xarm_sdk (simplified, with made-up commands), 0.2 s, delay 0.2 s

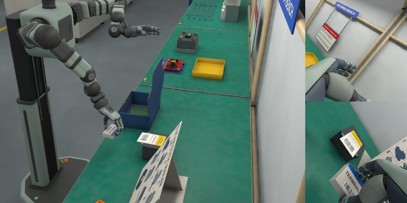R 479 -344 119, -4 -13 -99, 99 -12 -2, 45, tips 13 11 104, 17 68 105, 3 68 105, -11 68 102. L 522 179 407, 88 -48 -1, -48 -88 -1, 81, tips 13 11 103, 18 -89 104, 3 -89 105, -10 -90 102. Base. Camera 924 -1539 940, -19 86 -47, 97 23 2
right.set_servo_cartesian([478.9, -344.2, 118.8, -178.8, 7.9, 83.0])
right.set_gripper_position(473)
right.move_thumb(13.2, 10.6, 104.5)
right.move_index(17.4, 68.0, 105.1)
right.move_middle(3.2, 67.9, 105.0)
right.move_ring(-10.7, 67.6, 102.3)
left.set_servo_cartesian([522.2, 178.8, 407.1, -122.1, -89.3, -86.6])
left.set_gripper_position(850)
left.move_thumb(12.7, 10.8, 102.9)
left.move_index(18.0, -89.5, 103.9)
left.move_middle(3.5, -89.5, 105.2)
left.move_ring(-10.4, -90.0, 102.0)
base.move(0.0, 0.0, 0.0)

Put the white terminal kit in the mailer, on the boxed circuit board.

right.set_servo_cartesian([492.4, -241.0, 125.7, -170.0, 6.7, 119.2])
right.set_gripper_position(318)
right.move_thumb(13.2, 25.6, 102.5)
right.move_index(17.3, 59.5, 104.3)
right.move_middle(3.3, 63.2, 104.3)
right.move_ring(-10.5, 66.4, 102.1)
left.set_servo_cartesian([524.3, 179.9, 405.9, -130.3, -89.3, -78.3])
left.move_thumb(13.1, 10.8, 102.5)
left.move_index(18.0, -89.3, 104.0)
left.move_middle(3.3, -89.4, 104.7)
left.move_ring(-10.7, -90.1, 101.8)
base.move(0.2, -0.1, 0.0)
